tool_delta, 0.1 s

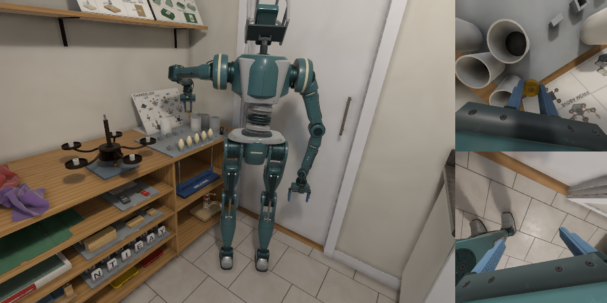R 512 939 1372, 0 100 0, 100 0 -3, 110. L -275 483 1817, 1 100 0, -100 1 -7, 29. Base. Camera 1421, 2 41 91, 100 -5 0

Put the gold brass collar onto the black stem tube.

R500500500 L500500494500500500491
